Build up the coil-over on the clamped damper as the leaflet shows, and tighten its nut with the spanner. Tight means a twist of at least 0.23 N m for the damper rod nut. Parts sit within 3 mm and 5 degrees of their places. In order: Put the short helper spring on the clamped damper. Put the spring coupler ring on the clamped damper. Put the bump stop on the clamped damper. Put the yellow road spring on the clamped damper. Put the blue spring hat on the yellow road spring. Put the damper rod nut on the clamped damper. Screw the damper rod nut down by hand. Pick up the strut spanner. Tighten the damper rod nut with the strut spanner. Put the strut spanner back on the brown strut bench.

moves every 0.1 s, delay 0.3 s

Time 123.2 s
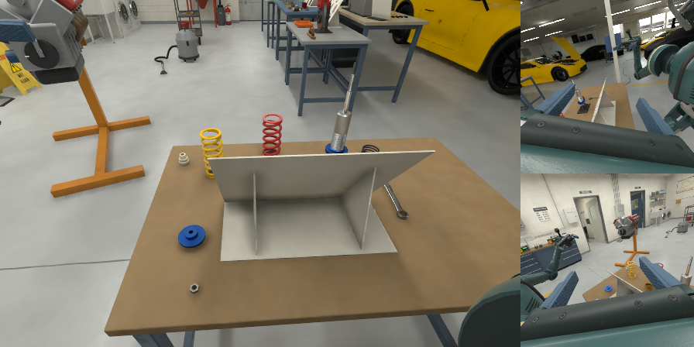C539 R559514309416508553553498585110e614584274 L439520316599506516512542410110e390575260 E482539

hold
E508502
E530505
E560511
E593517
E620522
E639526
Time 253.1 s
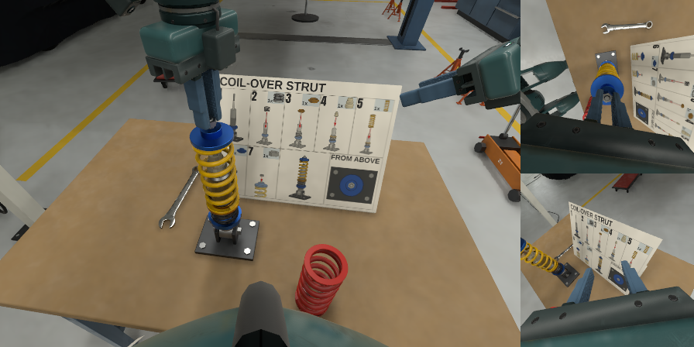C545 R562550344452564559577500563050e625561265 L482552329500600500555500583016e413507300 E500545

L499501499500551500500
L499501499500552500500
L499501499500552500500
L498501499500552500500
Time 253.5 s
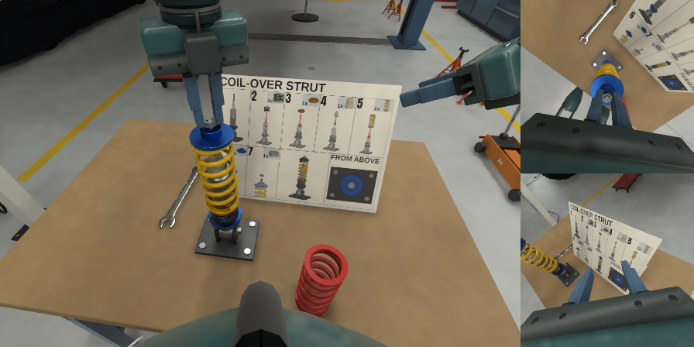C545 R562550344451564559577500563050e625561265 L483552329500600500597500525016e413510301 E500545

L498501499499552500500e500506502
L498501499499552500500e498498498
L498501499500552500500
L497501500500551500500
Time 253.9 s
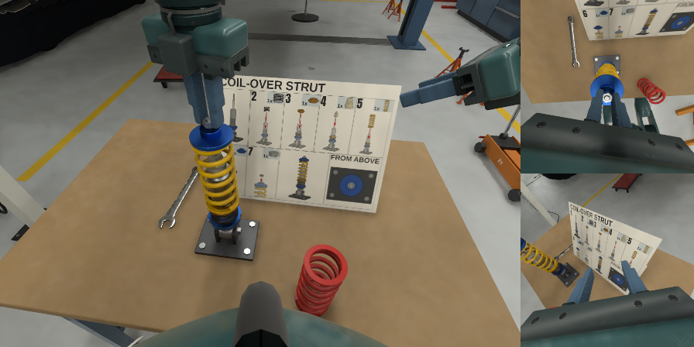C545 R562550344451564559577500563050e625561265 L483552329500600500586500449016e413515303 E500545

L497501500499551500500e499498499
L497501500499552500500
L497501501500552501500e500503501
L497501501500552501500e499497498
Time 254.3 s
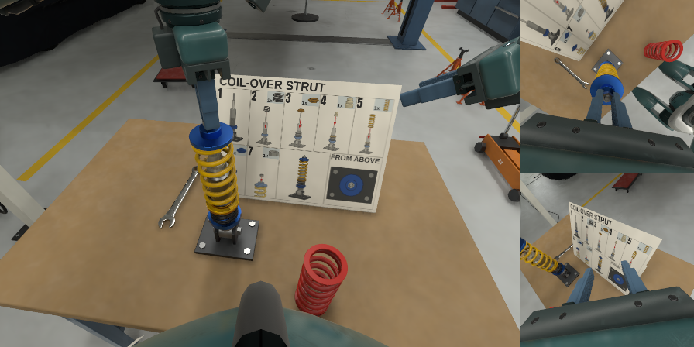C545 R562550344451564559577500563050e625561265 L483552328501600500524500403016e413516304 E500545

L497501501500551500500
L497501502500551501500e499503501
L497501502500551501500e500499500
L497501502500551500500e499496498
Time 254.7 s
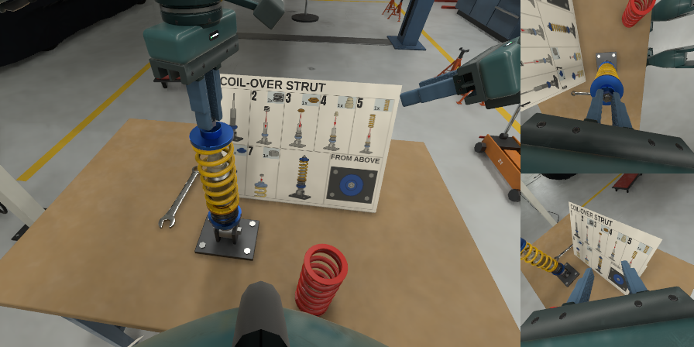C545 R562550344451564559577500563050e625561265 L483552328501600500440500420016e413515303 E500545

L498501502500551500500
L498501502500551500500e500500500
L498501503501552500500e499495498
L499501503501552500500
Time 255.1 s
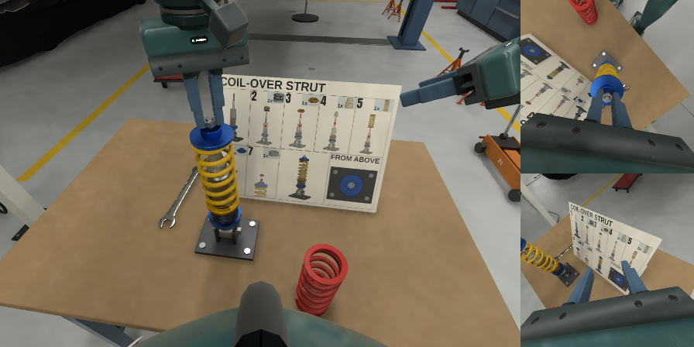C545 R562550344452564559577500563050e625561265 L483552328500600499403500475016e413514303 E500545

L499501502500551500500
L499501502500548500500
L500501502501530500500
hold
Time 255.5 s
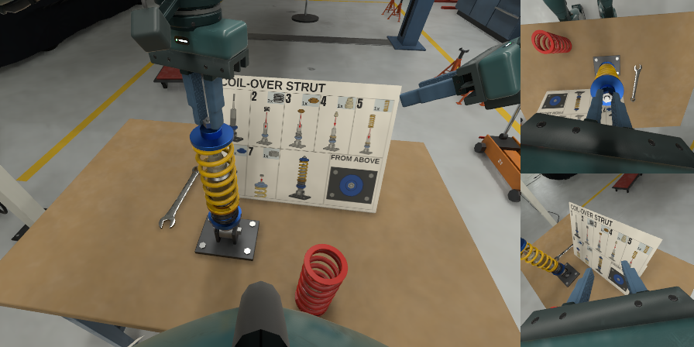C545 R562550344451564559577500563050e625561265 L483552328500600499414500551016e414515303 E500545

L500501502500502500500
hold
hold
L500501502501499500513
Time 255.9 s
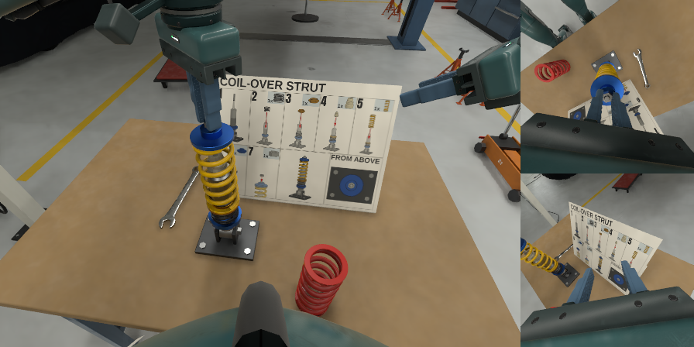C545 R562550344452564559577500563050e625561265 L483552328500600500438500578016e414517304 E500545

hold
hold
hold
L500500500500496500500
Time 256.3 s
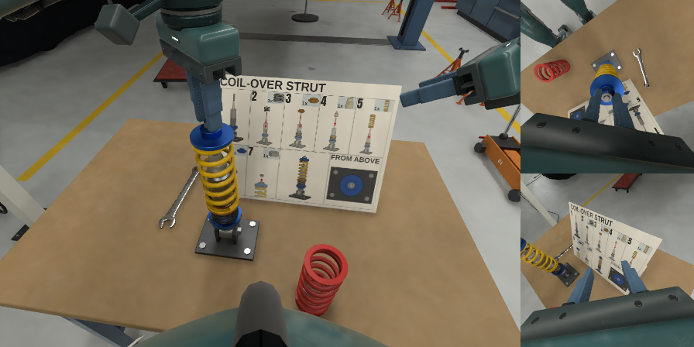C545 R562550344452564559577500563050e625561265 L483553328500600500438500578026e414517304 E500545

L500500500500478500500e498494497
L500500500500458500500
L500500500500449500500
L500500500500447500500
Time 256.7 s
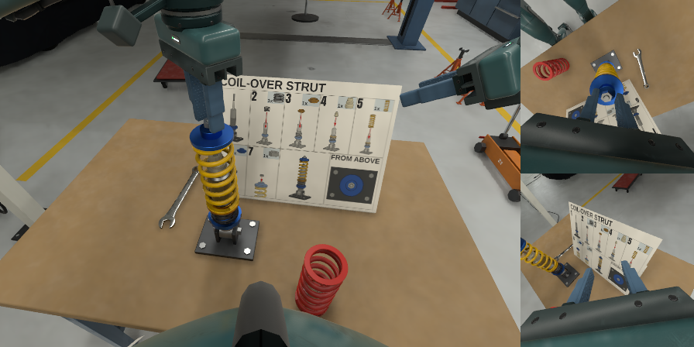C545 R562550344452564559577500563050e625561265 L483553329500600500432500574029e414517304 E500545

L500500500500447500500e499491496
L500500500500447500500
L500500500500448500500
L500500499500448500500e500488495
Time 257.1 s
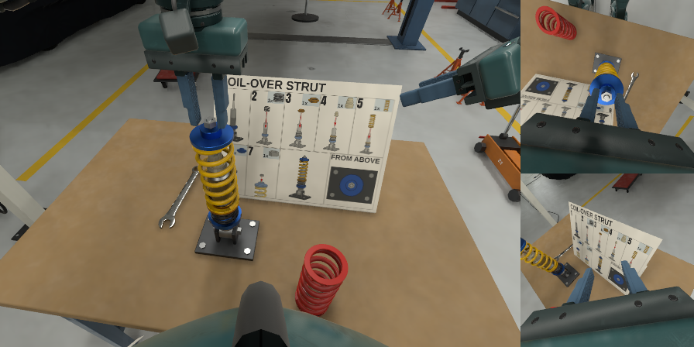C545 R562550344452564559577500563050e625561265 L483553329500600500400500506029e414514303 E500545

L500499499501447500500
L500500500501447500500
L500500500500447500500
L500500500500447500500e501488494
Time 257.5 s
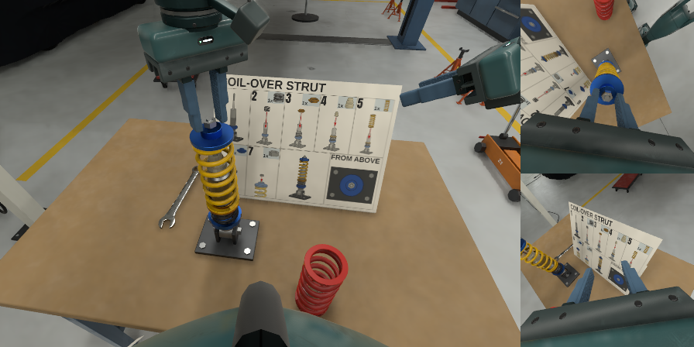C545 R562550344451564559577500563050e625561265 L483553328500600500426500432029e413509301 E500545

L500500500500447500500
L500500500500448500500
L501500500500448500500e503487493
L500500500500448500500
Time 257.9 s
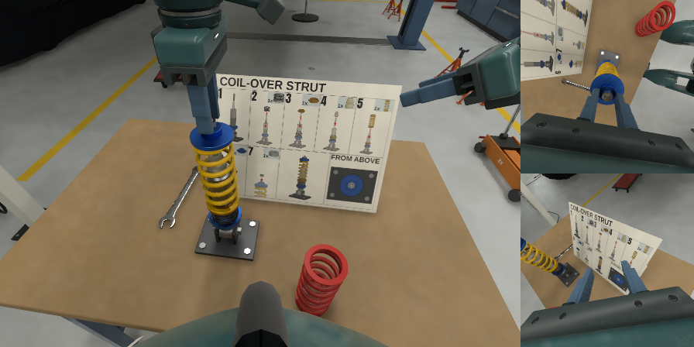C545 R562550344452564559577500563050e625561265 L482553328500600500498500400029e414505299 E500545

L500499500500447500500
L500500499500447500500
L500500500500447501500e505486492
L501500500500448501500
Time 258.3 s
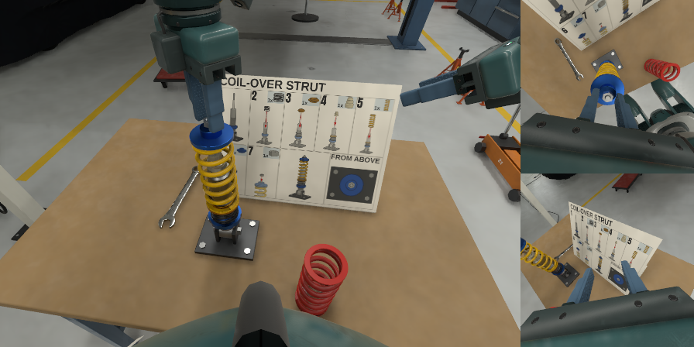C545 R562550344452564559577500563050e625561265 L482552328500600500577499437029e415498295 E500545

L501500500500448500500
L500500500500447500500
L499500500500447500500e507484490
L500500499500447501500
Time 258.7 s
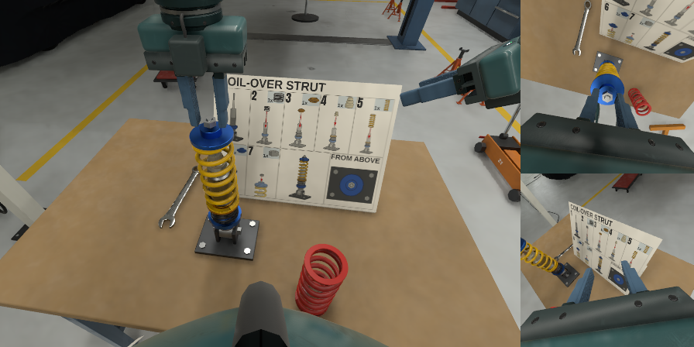C545 R562550344452564559577500563050e625561265 L483552328500600500600500502029e416494293 E500545

L500500499500447501500
L500500500500451500500
L500500500500470500500
L500500500500490500500
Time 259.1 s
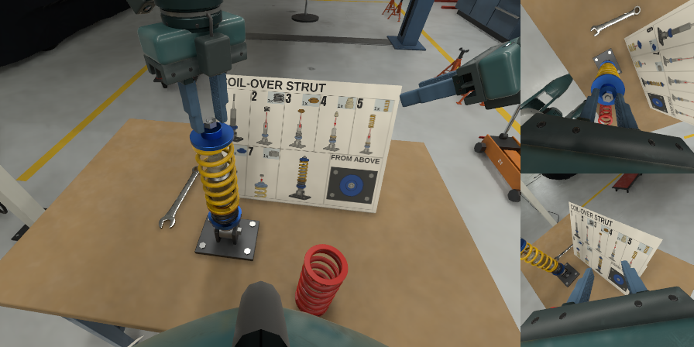C545 R562550344452564559577500563050e625561265 L483553328500600500568500573029e419488289 E500545

hold
L500499500500500500471
hold
hold
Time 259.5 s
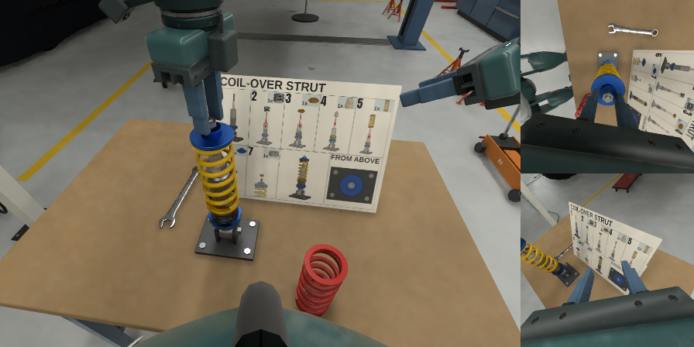C545 R562550344452564559577500563050e625561265 L483553328500600500536500593029e422484286 E500545

hold
L500500499500504500500
L500500499500523500500
L500500499500543500500
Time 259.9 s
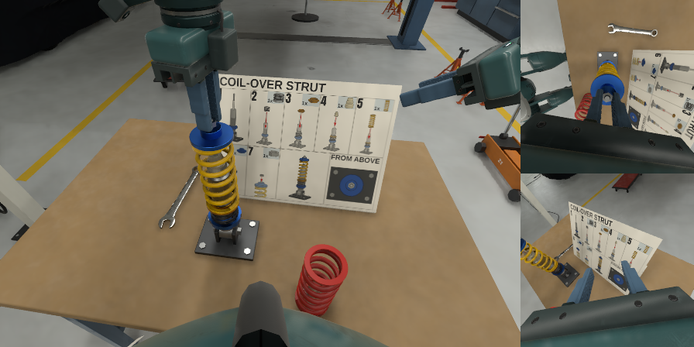C545 R562550344452564559577500563050e625561265 L483553328500600500536500593016e422484286 E500545

L500500499500551500500e492513509
L500500499500553500500
L500500499500553500500
L500500499499553499500e493513508
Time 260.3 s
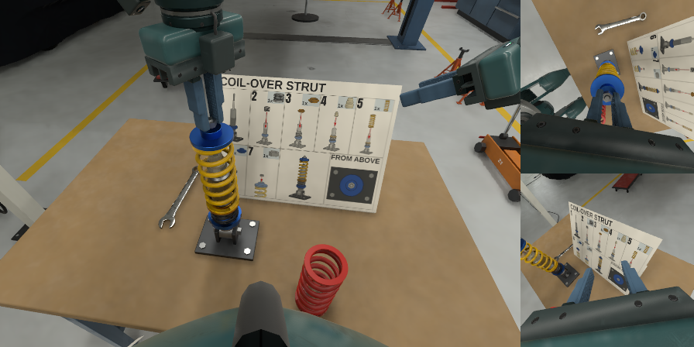C545 R562550344452564559577500563050e625561265 L483553328500600500572500569016e420487288 E500545

L500500499499553499500
L500500499500553500500
L500500499500553500500
L500500499499553499500
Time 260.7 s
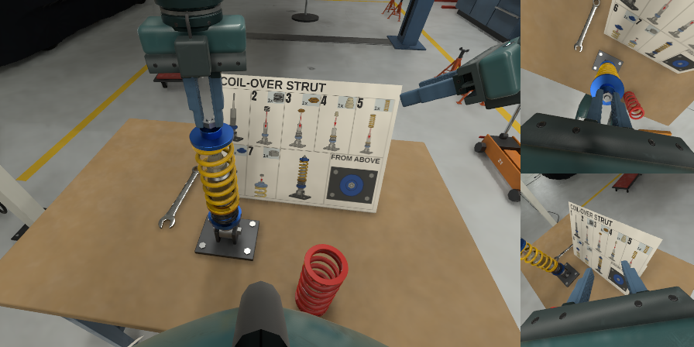C545 R562550344452564559577500563050e625561265 L483553328500600500600500496016e417493292 E500545

L499500499499553500500e496511506
L499500500500552500500
L500500500499552500500
L500500500499553500500
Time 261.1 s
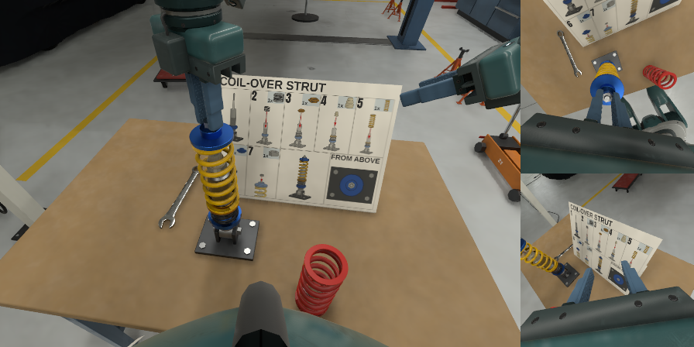C545 R562550344451564559577500563050e625561265 L483553328500600500558500418016e414500296 E500545

L499500499500553499500e498510504
L499500499500552499500
L499500500499552500500
L499500500499553500500
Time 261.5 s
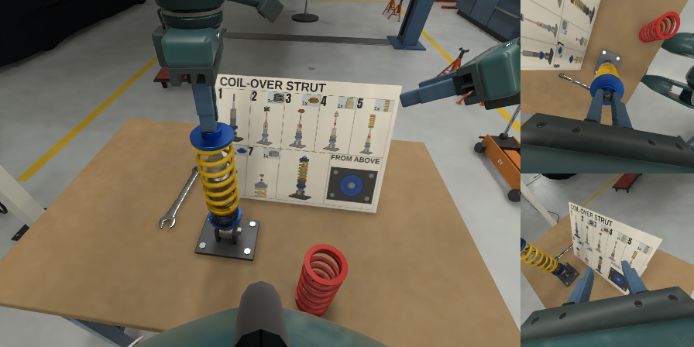C545 R562550344452564559577500563050e625561265 L483553328500600500491500400016e414504299 E500545

L499500500500553500500e499509504
L499500500500553500500
L499500500500553500500
L499500500500552500500
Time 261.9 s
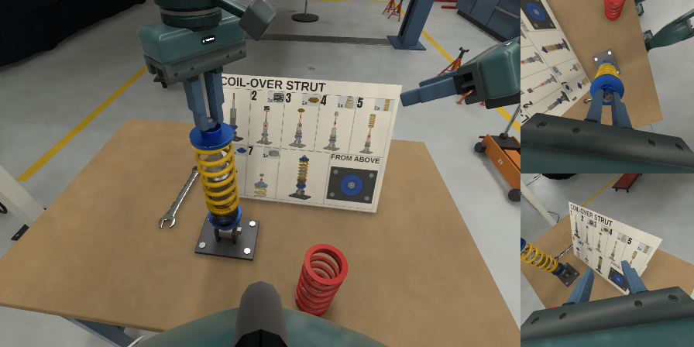C545 R562550344452564559577500563050e625561265 L483553328500600500422500437016e413509301 E500545

L499500500500552500500e501507503
L499500500500553500500
L499500500500553500500
L499500500500549500500
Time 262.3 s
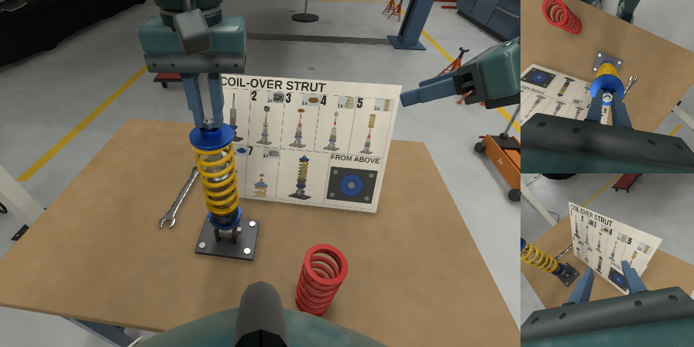C545 R562550344451564559577500563050e625561265 L483553328500600500401500512016e413514303 E500545

L499500500500530500500
L499500500500510500500
hold
hold
